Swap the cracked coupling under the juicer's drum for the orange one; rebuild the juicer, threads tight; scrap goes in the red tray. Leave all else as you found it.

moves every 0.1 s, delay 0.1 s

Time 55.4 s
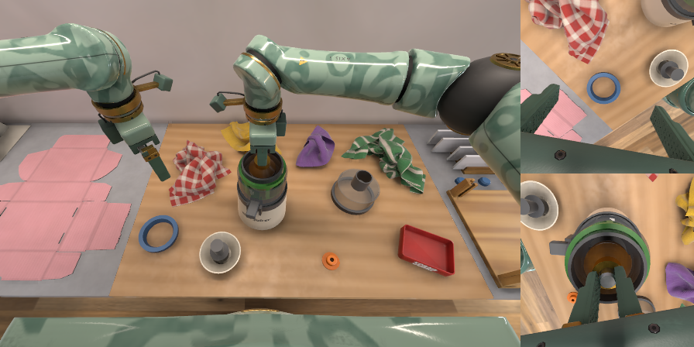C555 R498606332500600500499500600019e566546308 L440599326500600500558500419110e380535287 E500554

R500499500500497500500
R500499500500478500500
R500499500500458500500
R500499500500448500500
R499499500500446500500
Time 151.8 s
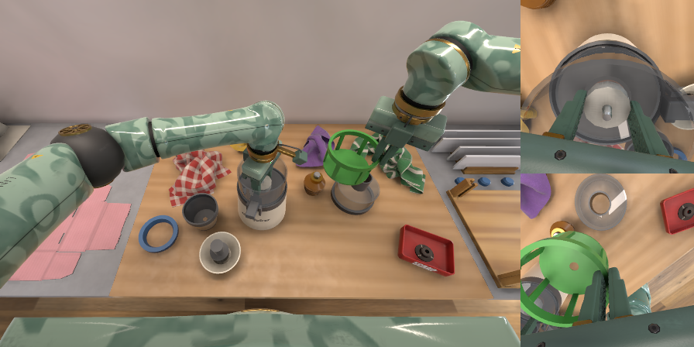C555 R561600325500600500585500447006e617532280 L499633332500600500449500414050e433569304 E500554

L500499499500537500500
L500499500500547500500
L500499500500548500500
L500499500500548501500
L500500500500549501500
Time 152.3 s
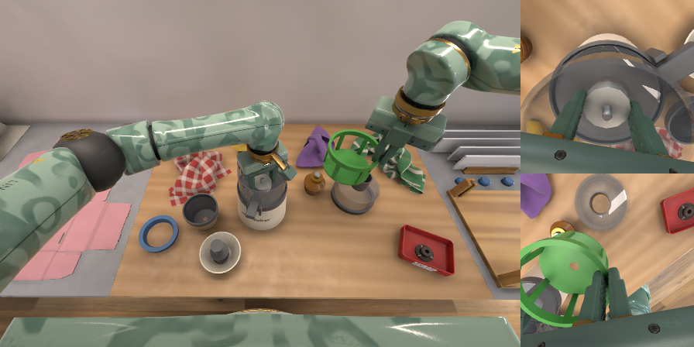C555 R561599325500600500585500447006e617532280 L499633332500600500409500459050e433571303 E500554

L500500500500548501500
L500500500500549501500
L500500500500548501500
L501500500500548501500
L501500500500549501500
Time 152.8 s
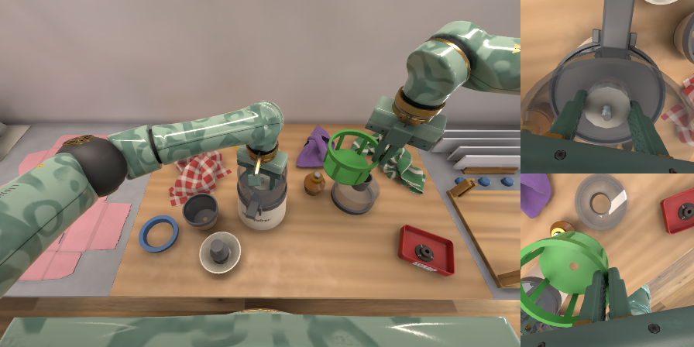C555 R561599325500600500585500447006e617532280 L499633332501600500414501551050e433573302 E500554

L501500500501545501500
L501500500501529501500
hold
L501500499500503500500
hold
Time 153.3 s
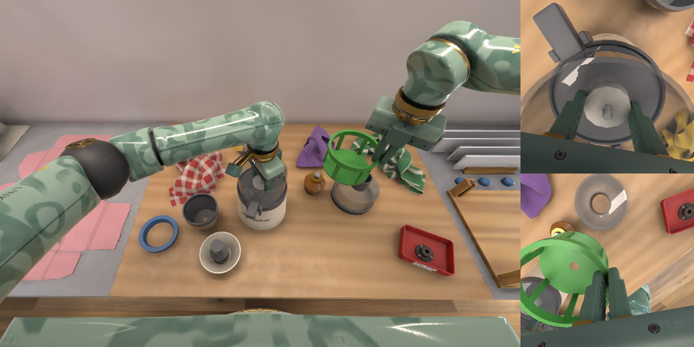C555 R561599325500600500585500447006e617532280 L499633332500600500450500587049e433574302 E500554

hold
L501500499500501500515
hold
hold
hold
L499498499
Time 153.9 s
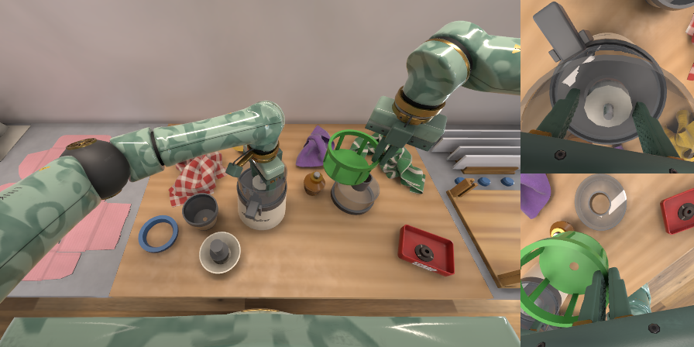C555 R561600325500600500585500447006e617532280 L499634332500600500451500587064e433574302 E500554

L499489499
L500478500
L500466500
L499460499500500500503
L494459498
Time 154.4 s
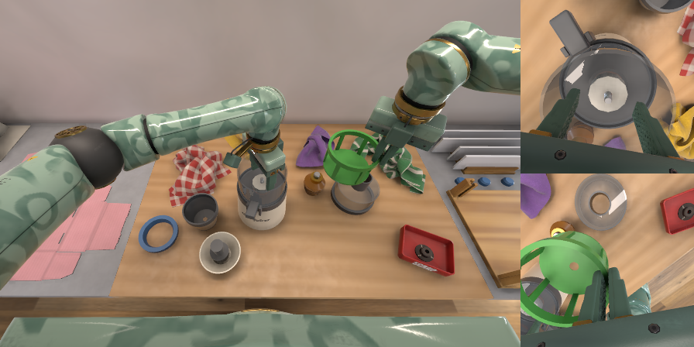C555 R561600325500600500585500447006e617532280 L499623331500600500451500587066e432569304 E500554

R498499500 L487463497500500500507
R489496502500502500500 L471477493500499500500
R477493505500505500500 L456493489500498500508
R462491508500508500500 L448506488499497500500e451508486
R451490511500510500500 L449515488499497500508
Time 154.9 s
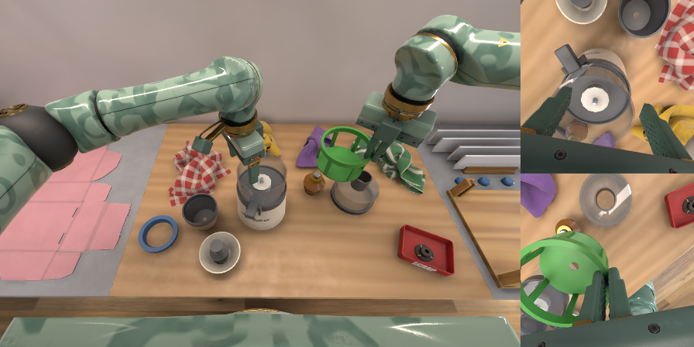C555 R554598326500600500582500443006e614532283 L485611328500600501449500586082e419561305 E500554

R446492512501511501500 L453525489
R446493513501511501500 L458532490500498501508
R446497512500511501500 L462537491500498501500
R446500512500511501500 L465538491500498500508
R446504512501511501500 L471542492500498500500
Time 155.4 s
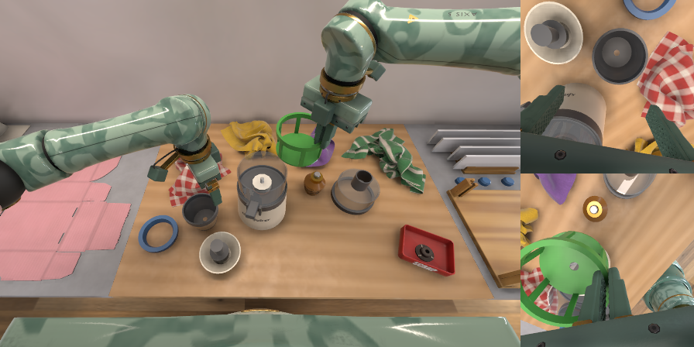C555 R530595332500600500571499429006e594531299 L465624324500600500446500584098e399569294 E500554

R450506512501510500500 L478541495500498500504
R460507509501508500500 L487535497
R472505507501506501500 L495525498500499500500
R486503503 L500513499
R496500501500501501500
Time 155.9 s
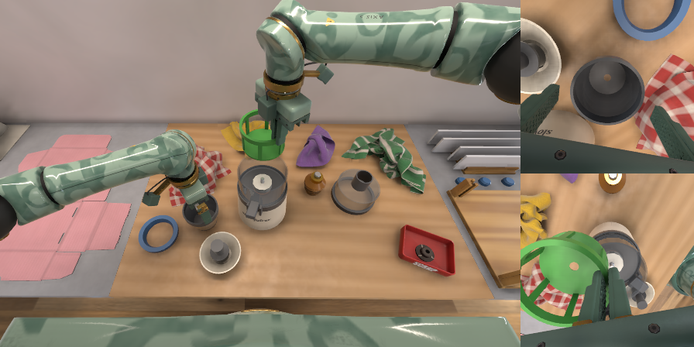C555 R507598338501600500558500419006e573534307 L455643322501600500444500583110e394578284 E500554

L501500500
hold
R501500498 L500501500
R501500491 L500506500
R501499482 L500513500
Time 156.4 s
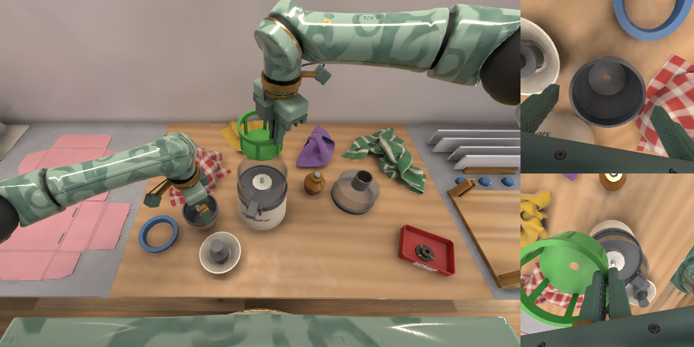C555 R506598338500600500557500418006e571534307 L455645322500600500444500583110e394579284 E500554

R501499471 L500516500
R501500465 L500515500
R501508467 L500508500
R501518474
R501527485
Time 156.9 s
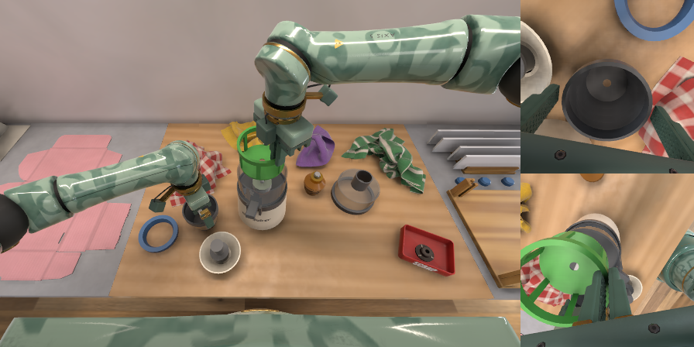C555 R506600323500600500557500418006e576535306 L455651322500600500444500583110e396582283 E500554

R500530494e499522500
R500526499
R500520500
R500515500 L500500499
R500511500
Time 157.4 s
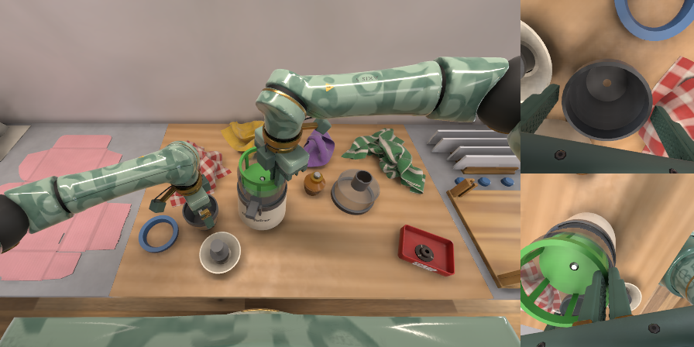C555 R506614321500600500557500418006e576544306 L455651322500600500444500583110e396582283 E500554

R500506500
hold
hold
R500500499500500500505
hold
hold
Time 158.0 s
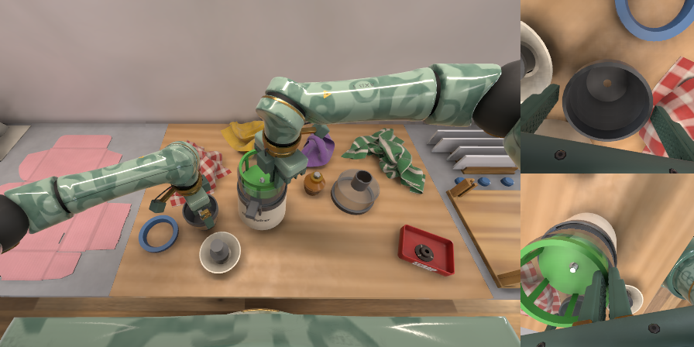C555 R506616321500600500557500418006e576546306 L455651322500600500444500583110e396582283 E500554

R500500499500500500515 L500499500500500501495
hold
L500500500500500500495
hold
L500500499500500500495
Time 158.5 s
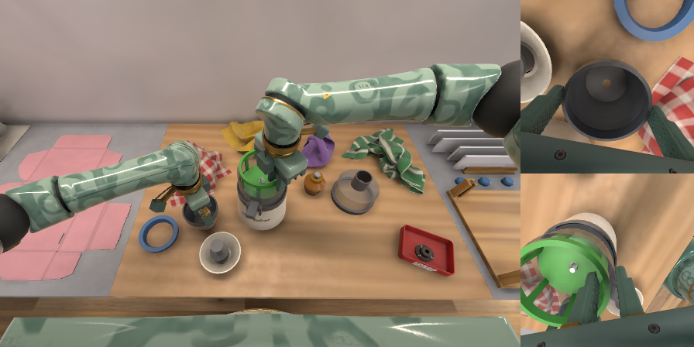C555 R506616320500600500557500418021e576546306 L455651322500600500444500583100e396582283 E500554

hold
R500498500 L500498499500500500495
R500488500500497500500 L500489500
R503479501500493500500 L501476500
R514478510500488500500 L503462500
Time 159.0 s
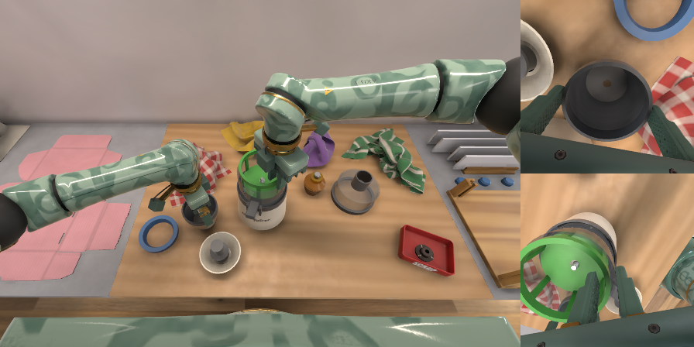C555 R506614321500600500558500419021e576545306 L455650322500600500444500583099e395582283 E500554

R526483521500485500504 L504451501
R536494529500483500500 L506446502
R540506532500482499500 L508445502
R538521530500482499500 L509445502
R534532527500482500504 L510444503
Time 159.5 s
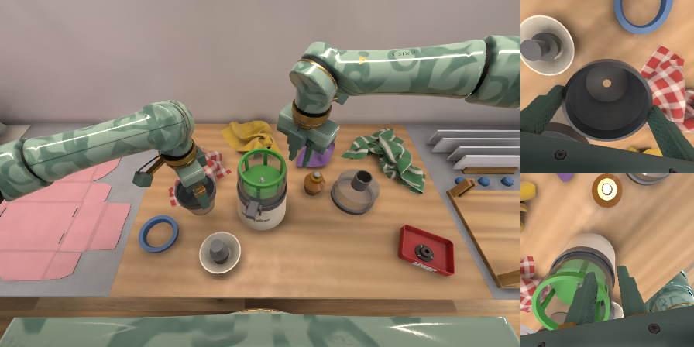C555 R522610333500600500580500440025e585538303 L458623323500600500444500583099e393570290 E500554

R529541522500483500500 L514445504
R526545520500484499500 L518448506
R524546519501484499500 L525451508
R522543517501484500503 L532457510
R518535513501487500500 L540470512
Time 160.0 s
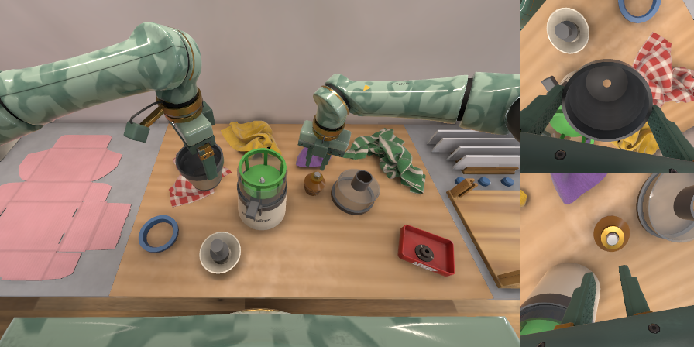C555 R536631345500600500594500466032e588548301 L467597326500600500444500583099e399552299 E500554

R513525509501491500500 L543485513
R506512505 L537496511
R501504501 L526501508
L513503504
L504502501
